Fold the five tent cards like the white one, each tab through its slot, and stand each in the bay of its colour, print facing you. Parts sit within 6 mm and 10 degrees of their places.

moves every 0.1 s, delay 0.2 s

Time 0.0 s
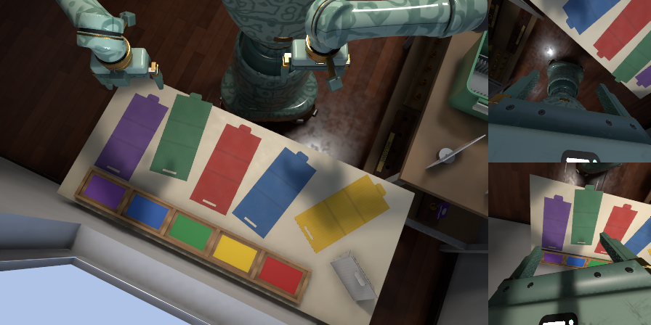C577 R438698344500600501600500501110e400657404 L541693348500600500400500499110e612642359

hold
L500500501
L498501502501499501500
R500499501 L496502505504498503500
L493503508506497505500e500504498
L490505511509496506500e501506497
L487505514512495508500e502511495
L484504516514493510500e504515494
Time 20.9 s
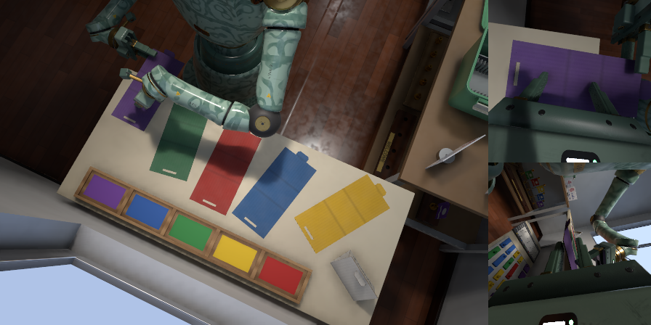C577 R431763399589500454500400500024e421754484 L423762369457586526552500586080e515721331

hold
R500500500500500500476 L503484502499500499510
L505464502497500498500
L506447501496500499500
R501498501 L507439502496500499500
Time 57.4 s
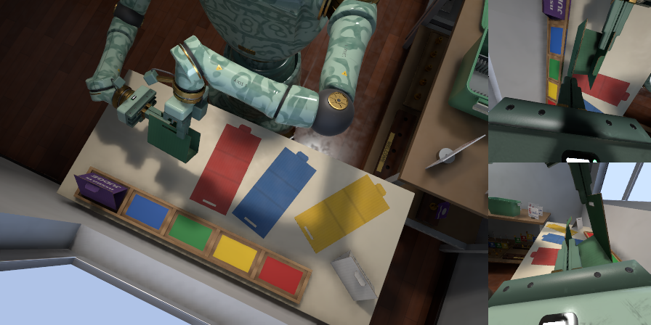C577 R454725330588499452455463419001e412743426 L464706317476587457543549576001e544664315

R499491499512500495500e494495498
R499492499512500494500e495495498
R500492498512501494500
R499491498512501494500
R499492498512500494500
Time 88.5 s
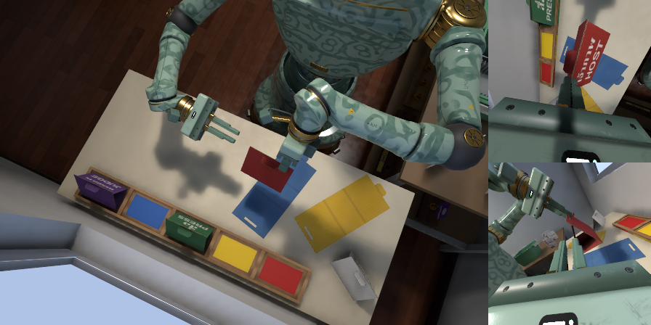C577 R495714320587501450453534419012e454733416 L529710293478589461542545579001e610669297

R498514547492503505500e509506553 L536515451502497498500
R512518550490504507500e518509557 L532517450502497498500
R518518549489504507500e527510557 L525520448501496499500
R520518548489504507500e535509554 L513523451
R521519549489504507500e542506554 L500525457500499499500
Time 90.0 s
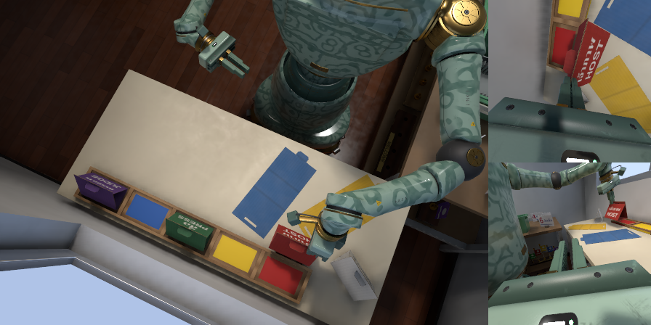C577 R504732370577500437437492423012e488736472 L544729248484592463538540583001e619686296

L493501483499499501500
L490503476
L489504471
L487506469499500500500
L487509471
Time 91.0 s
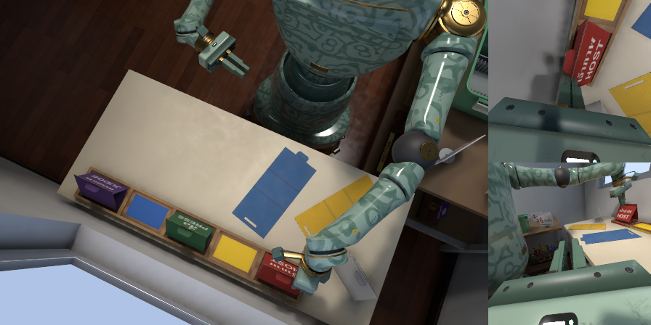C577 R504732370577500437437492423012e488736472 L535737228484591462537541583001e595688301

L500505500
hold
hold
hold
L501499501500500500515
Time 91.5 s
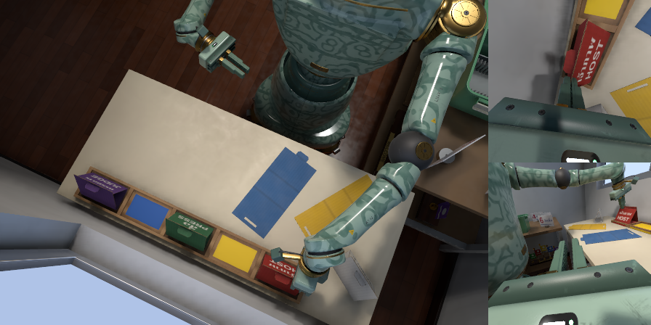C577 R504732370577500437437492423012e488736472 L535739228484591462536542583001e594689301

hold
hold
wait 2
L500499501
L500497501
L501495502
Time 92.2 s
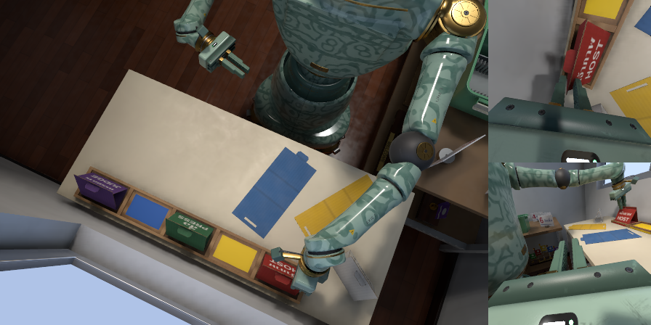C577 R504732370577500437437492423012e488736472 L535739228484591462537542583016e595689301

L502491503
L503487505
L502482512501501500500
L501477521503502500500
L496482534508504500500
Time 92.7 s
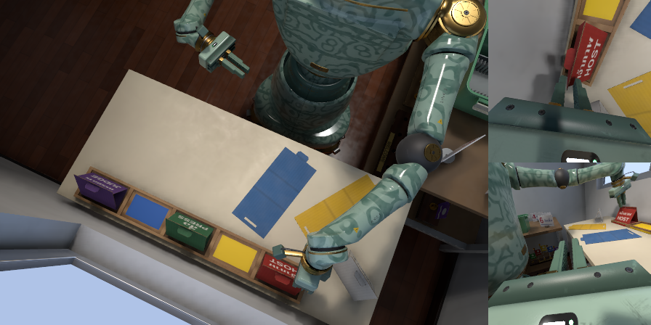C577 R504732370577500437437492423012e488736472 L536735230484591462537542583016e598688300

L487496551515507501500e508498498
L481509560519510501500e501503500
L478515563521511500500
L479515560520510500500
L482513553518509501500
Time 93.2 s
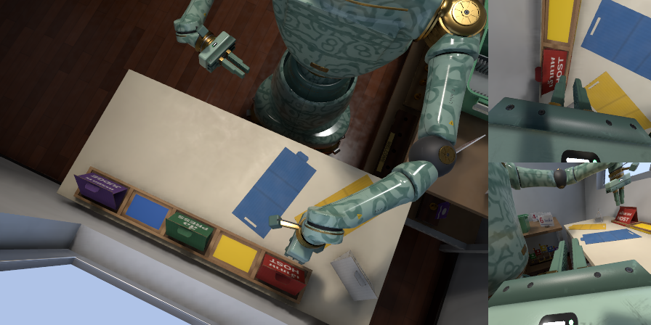C577 R504732370577500437437492423012e488736472 L529733258479597489549520585016e603688299

L486511543515508501500
L489508532511506500500
L493505520507503500500
L497502509
hold
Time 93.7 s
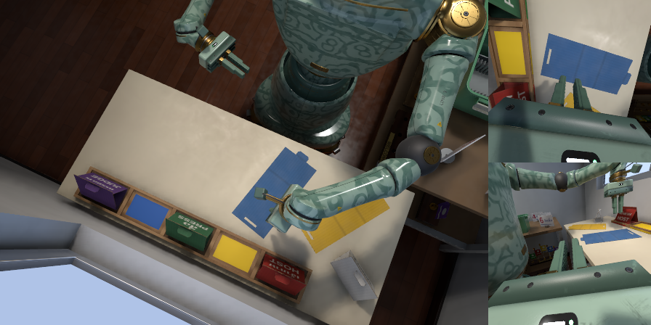C577 R504732370577500437437492423012e488736472 L522738278479597515559501581016e599692300

hold
hold
R504501499499500501512 L499511502503501504540
R509503498 L497525504506501509540
R514504497499501501500 L496537505509501512540
R517505496499501501500 L495542506510501513526
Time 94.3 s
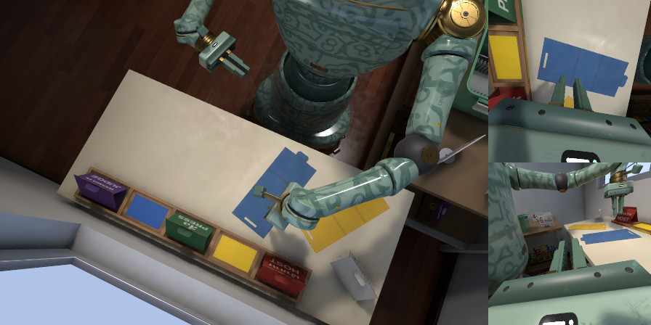C577 R505732370577500437437491423023e489736472 L521742279475595518560500580039e600697301

R517505496498501501500 L496538505507500510500
R517505496498501501500e517507497 L498529503503500505500
R517505497499501502500e518507497 L500520501501500502500
R517505497499501502500 L500512501
R518506496499501501500 L501506505500500500500
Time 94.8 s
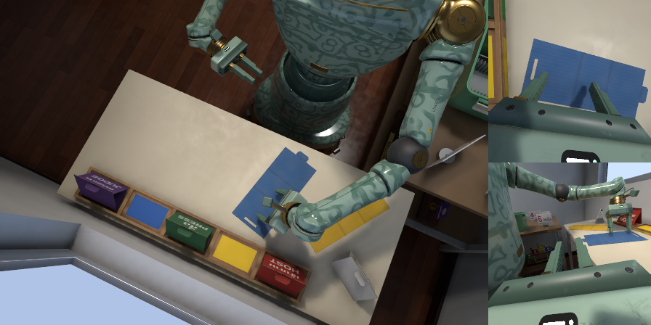C577 R514735368576500435436487424024e497740471 L519761281460587530560500580080e601710305

R517506496499501501500 L501504511500501500500
R516506496498501502500 L501504517501502499500
R517507496498501502500 L502504522501503499500
R517507495499501503500e518504496 L503504525501503499500
R516507495499501503500e518503496 L503504527501503499500e511504500
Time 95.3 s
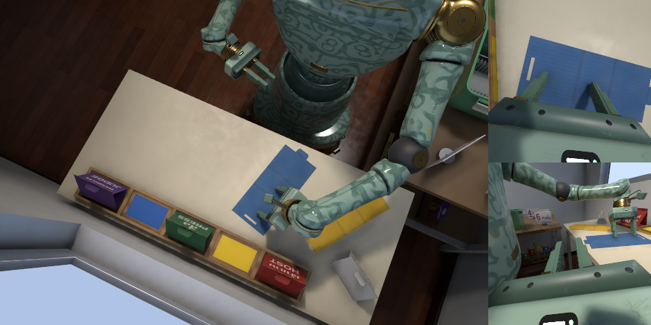C577 R523738365575500434435483426024e506742470 L520762285460586530561501579080e605712305

R516508495499501503500e517503496 L502504528501503499500
R515509495499501504500e517502496 L502504528501503499500
R513510494499501506500e517502496 L502504528501503499500
R512513494499502507500 L502504529501503499500
R510515494500502508500 L502504528500503499500
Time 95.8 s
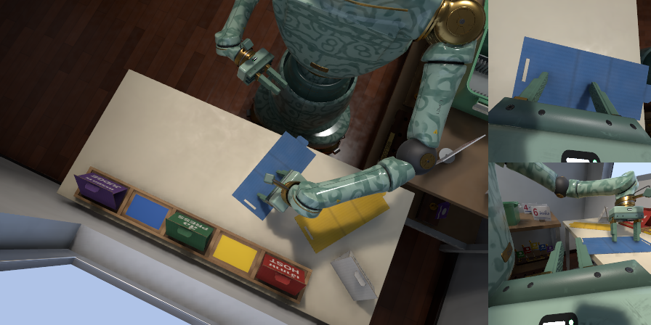C577 R531743363573503432434478428024e514743468 L521762297461586532565501576080e610714305

R507516493500502509500 L503504528500503499500
R505515493500502509500 L503504528501503499500
R504513495500502508500 L502504527501503499500
R502509496500501507500 L502504523
R501507497500501505500 L502504518501502499500
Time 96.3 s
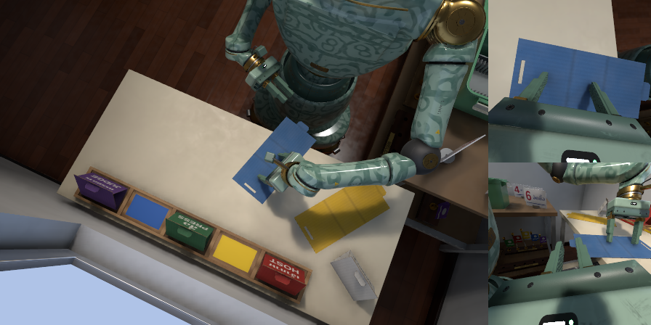C577 R537751359569514429436466431024e524744466 L522762312463586534568501573080e613717306

Re506500498
L501504505
hold
hold
R501504503486496509500e505499500
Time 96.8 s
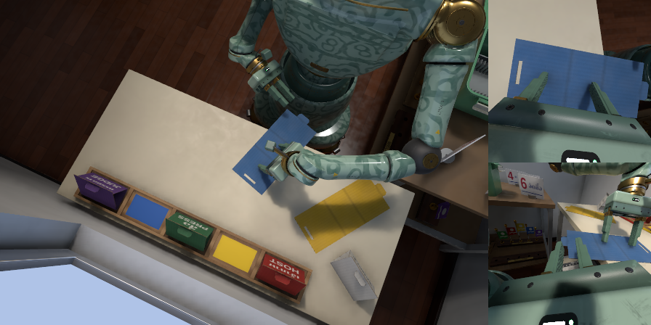C577 R537754358567518428437462432024e526744465 L522762317463586535570501572080e614717306

R502508505471493519500e508499499
R503509504466493522500e508501496
R504509503466493522500e507503492
R505509502466492523500e505505489
R506510501466493523500e504506487
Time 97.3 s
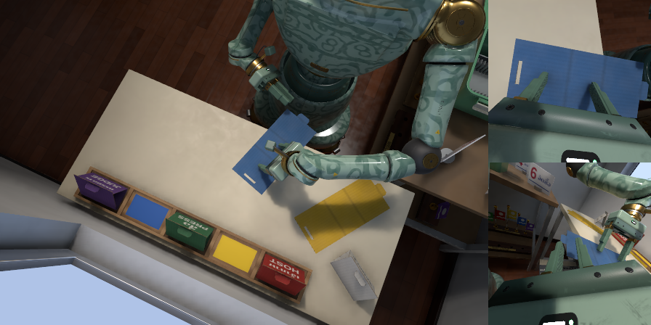C577 R538757359570507429458424450024e529744463 L522762317463586535570501572080e614717306

R510511496470496522500
R514511489475498520500e505505488
R518507484486499513500e496505492
R519503482494500506500e497505492
R516501485e500504493
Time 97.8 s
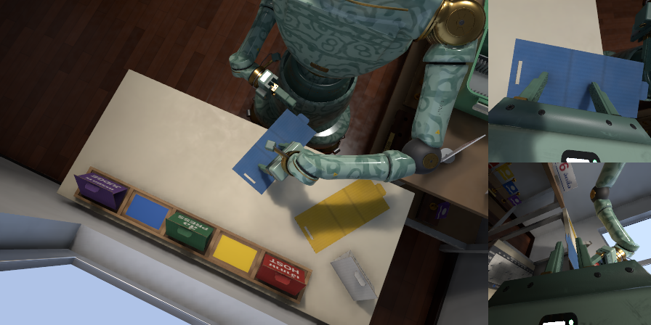C577 R544763356575499434496400498024e531747456 L522762317463586535570501572080e614717306

R511500489e500503495
R505499495
hold
hold
hold
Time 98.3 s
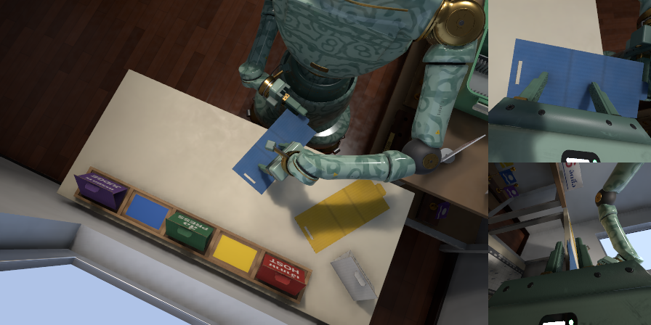C577 R550763350575499434499400500024e531749454 L522762318463586535570501572080e614717306

R500500500500500500476
hold
hold
hold
R500499500505500496500
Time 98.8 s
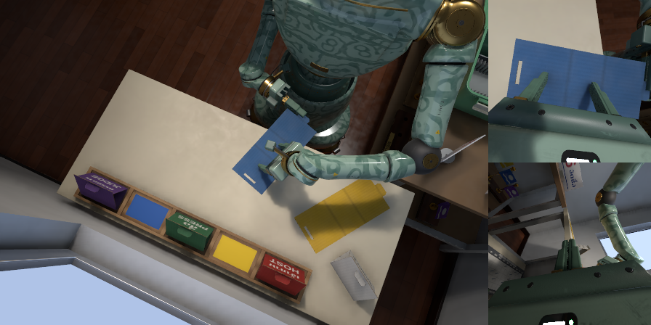C577 R550763351575499434499400500000e531749454 L522762318463586535570501572080e614717306

R500498500513500489500
R499496500522500481500
R498495499529500474500e488501503
R498495498533500471500e488502502
R497495497534500470500e485502501
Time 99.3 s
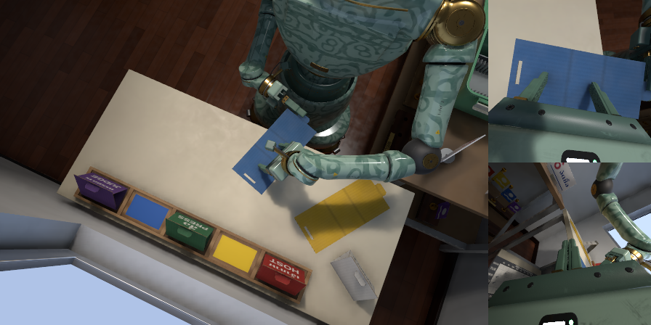C577 R550762350575499434473409470000e527749455 L522762318463586535570501572080e614717306

R496496497535500469500e483503501
R496496496534500470500e483503500
R496497496533500471500e484502499
R496498496530500473500e485502499
R497500497525500478500e487502499
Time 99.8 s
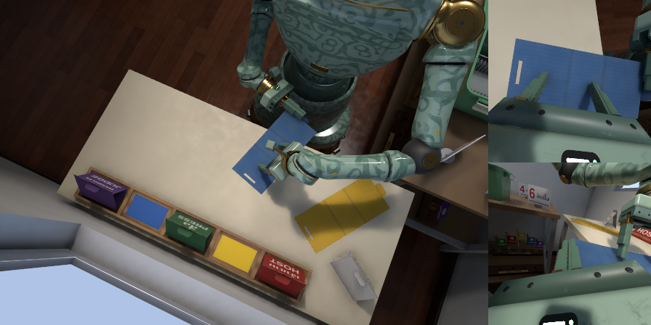C577 R548760349575499434437471428000e518750455 L522762318463586535570501572080e614717306

R498500498520500482500
R499499499513500488500
R499499500506500495500
hold
hold
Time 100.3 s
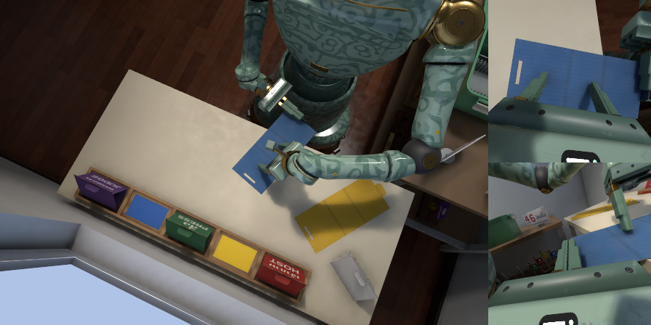C577 R547759347575499434434513426000e513751455 L522762318463586535570501572080e614717306

R501500502491500508524
R502500504481500517500e511498501
R499501508474500523500e514497504
R495502511469500528500e512496507
R493502513466500530500e511495508
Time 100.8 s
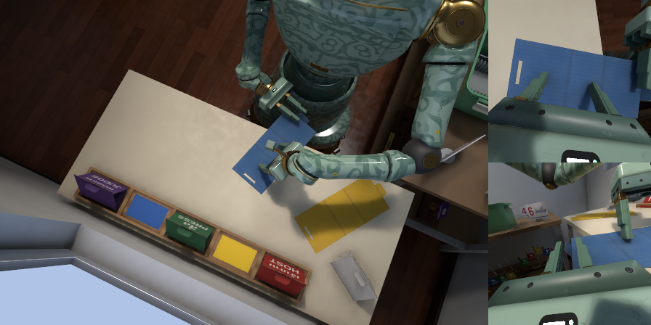C577 R547759349575499434434488426024e515751455 L522762318463586535570501572080e614717306

R492502513465499530500e511495507
R494504511466499530500e512496504
R497505508466500530500e514497501
R499505505467500528500e515498499
R499504502471500526500e513500496
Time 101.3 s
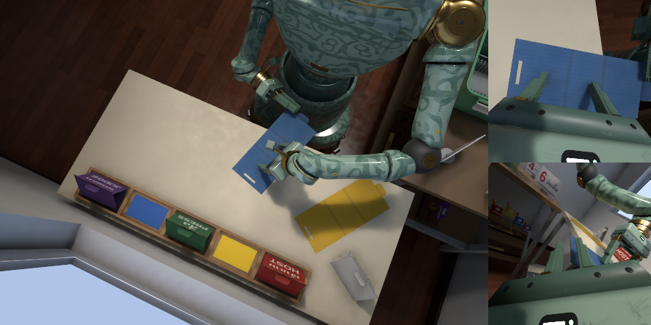C577 R544761355575500434463417458024e522748459 L522762318463586535570501572080e614717306

R496504496477500520500e507503492
R492503490484500514500
R488501484492500507500
R487500482498500502500
R489499483
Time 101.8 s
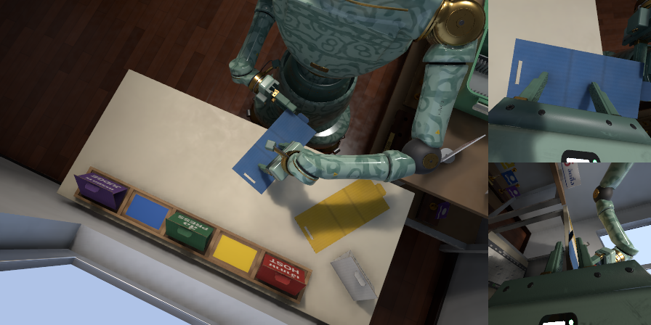C577 R541763352575499434499400500024e525750454 L522762318463586535570501572080e614717306

R493500488
R496500494
hold
hold
hold
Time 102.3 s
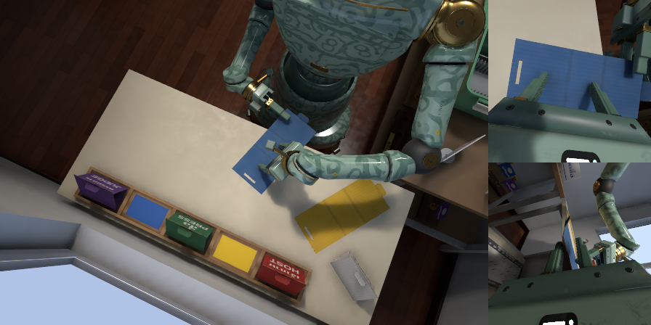C577 R537763347575499434499400500024e521752449 L522762318463586535570501572080e614717306

R500499500500500500476 L503484504499500499510
L505463506497499498500
L507445507496498499500
R501499501 L508437509496497499500
R501492501497500502500e504499500 L508435509495497498500
R502482502494499505500e505499502 L508434509495498498500
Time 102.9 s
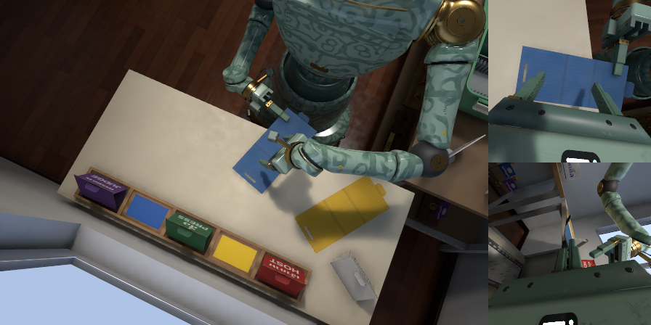C577 R537763346575499434499400500001e522752449 L524745320464588530568503573090e616705300

R503469504489499508500e503498504 L509433510495497498500
R504458504485499511500e501498503 L509434510494497498500
R501449501478498515500e497502496 L510433511493496498500
R497448497472497519500e491506486 L511434512491495498500
R492458490469497521500e485510475 L514436514486492497500
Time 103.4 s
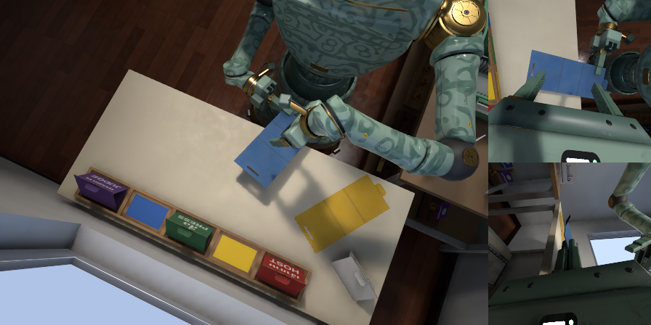C577 R538750348576498435511402516001e523752450 L529713325465592519564509576090e615682296

R486471483468497522500e481511467 L518440516482489495500
R481482478468497522500e479509462 L520455518478488494500
R479489475468498522500e479507460 L520468517476487494500
R478494474469498522500e480505460 L516480514481489495500
R476497473469498522500e480501459 L511488509487492497500
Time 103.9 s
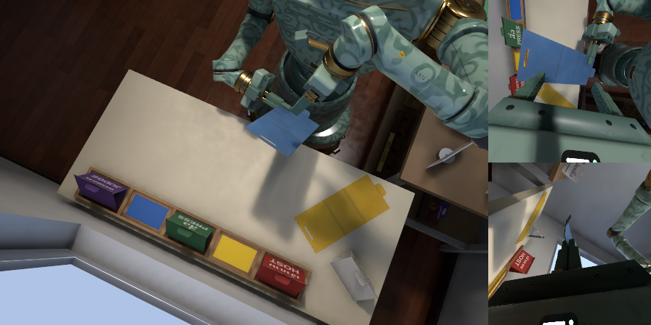C577 R531730339582494443544443569001e512757432 L538680334472594481551531580090e614637309

R475499470468497523500e481498458 L506494504493496498500
R476500471469498522500
R479500474472498520500
R482501478476498517500
R486500484482499513500
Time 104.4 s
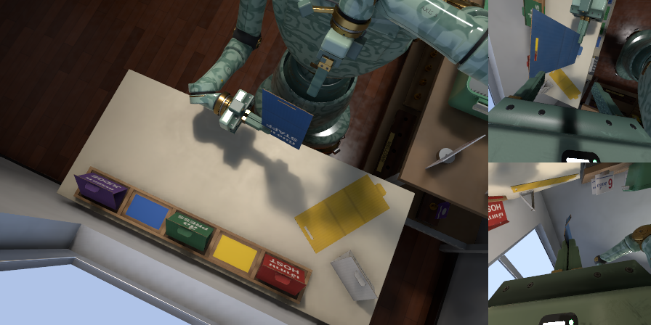C577 R520729326586496449551506586001e503756413 L542676337479590463544543579090e613628316

R490500489487500509500e498496484
R495500494493500505500
hold
hold
hold
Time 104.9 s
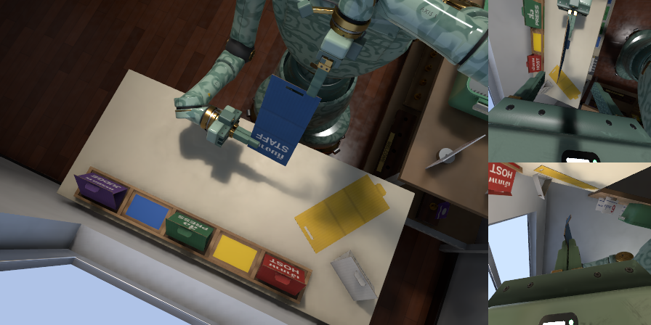C577 R513730317588500452543542580001e499753402 L542676337479591463544542579090e613628316

hold
L497499494500500499460
L494499488501499499460
L492504486501499499460
L493508487500500500466
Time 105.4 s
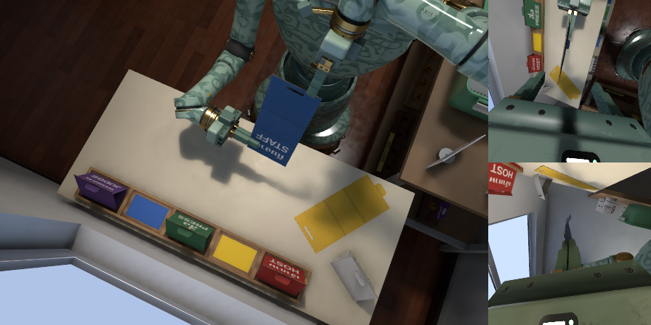C577 R513730317588500452543542580001e499753402 L541675336480591464545542579073e612629315

L495509491
L498508495
L499505498
hold
hold
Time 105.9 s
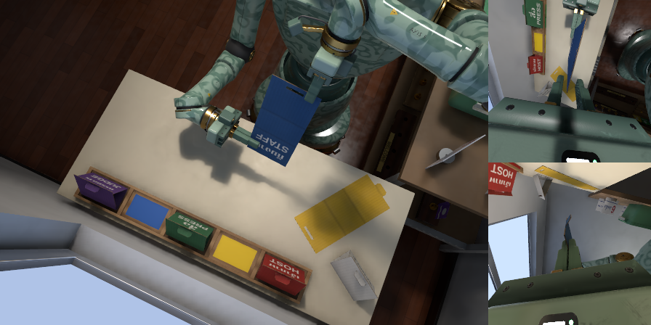C577 R513730317588500452543542580001e499754402 L539680330480591464544541580024e611633312

L500500501500500500476
hold
hold
hold
R500500500501500500500 L500499500
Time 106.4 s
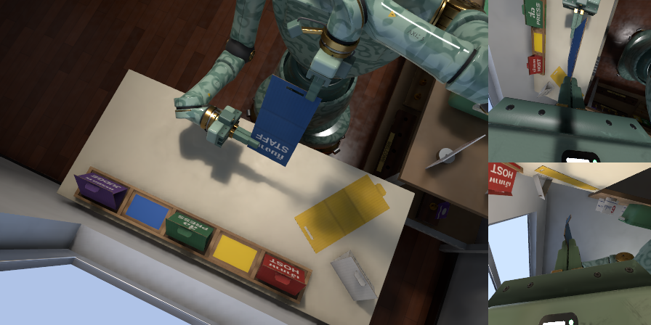C577 R513730317588500452544542580001e499754402 L538680330480591464544541580000e611633312

R500499500508500496500 L498497495
R500499500516500492500 L495494489
R500499500524501487500 L491493483499500500500
R499498500531501483500e488499506 L488494478
R499498500535500481500 L486496475
R500498499535500481500 L486499474499500500500
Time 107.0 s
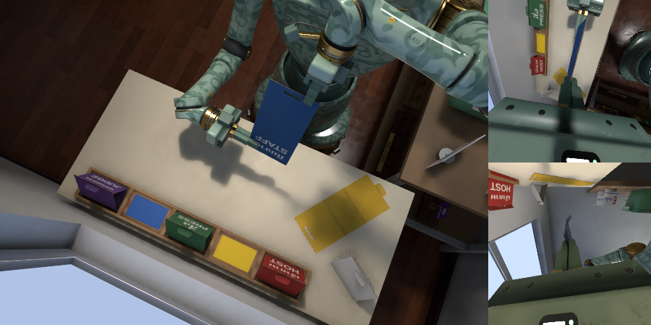C577 R513729317588500452548511587001e494753405 L535677324480591464544541580000e610635311

R500498499535500481500e486497506 L487504475498500500500
R500497499534501481500 L488507477
R500497499535501481500 L488510478
R499497500534500481500 L489513479498499500500
R499497500534500481500e485496504 L490516481e492519492
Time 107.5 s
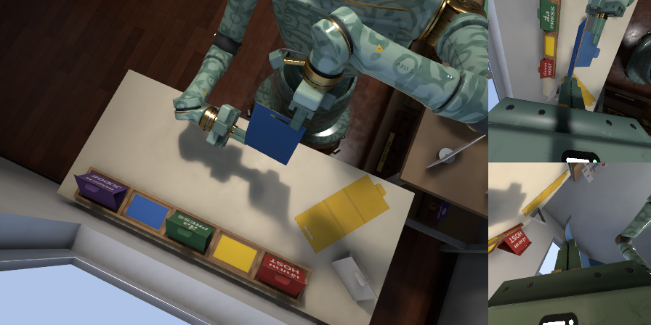C577 R512729316588500452541446573001e488752407 L528678312479591463544543579000e607640308

R500497500535500481500 L491518483
R500497499534501481500 L493520486499500499500
R499497499534501481500 L494521489
R499497500534501481500e486493504 L496522492499500500500
R499498499534501481500 L497523494
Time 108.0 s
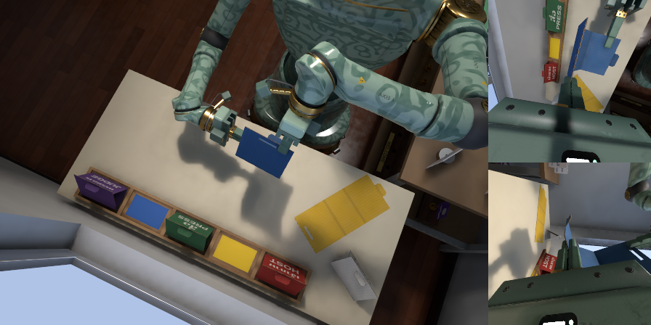C577 R512728316588500452508401514001e476748410 L522687301478590461543544579000e603652303

R500498499534501481500 L499523497499500499500
R500497500534501481500 L500522500
R499497500534501481500 L502521502499500499500
R499497499533501481500e487492502 L503519504
R499498499530501483500 L504517506499500499500
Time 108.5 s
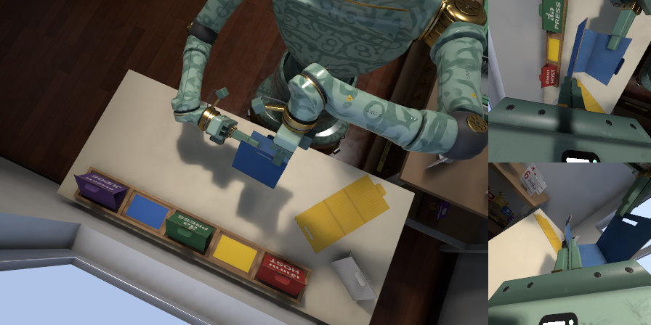C577 R512727316588500452473417450001e467743412 L521699298477589460543546578000e603660301

R499498499526501486500 L504513506
R500498500520501489500 L504509505
R500498500513500492500 L503506504
R499499500507500496500 L502503503
hold
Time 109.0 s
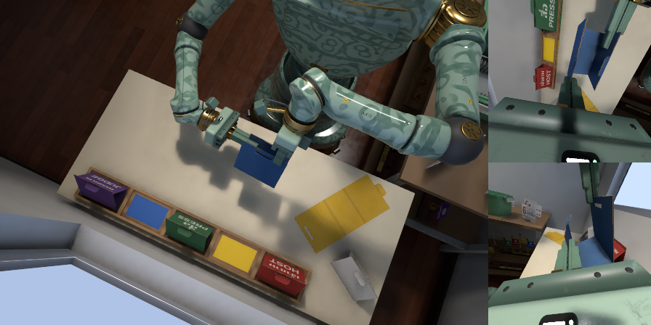C577 R512726315588500452456460419001e462739412 L522707301476588459542548577001e603663300

hold
hold
R499495499506501497500
R498491498512501493500
R498490497515501492500
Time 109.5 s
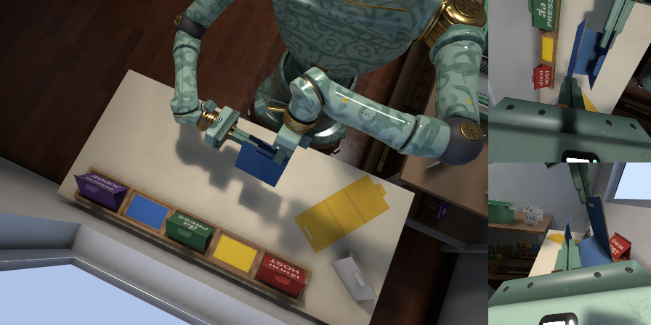C577 R512725315588500452455469416001e460738412 L523707301476588459542548577001e603663300

R498491497516501491500
R497491496516501491500
R497491496515500492500
R497493497511500494500
R498495498507501496500
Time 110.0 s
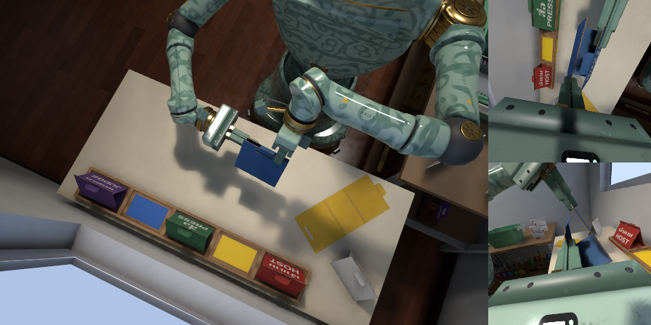C577 R511721313588500452452503412001e455733410 L523707301476588459542548577001e603663300

R498495498507501496500
R498495498507501496500
R498494498508501496500
R498493497510500495500
R498494497509500495500
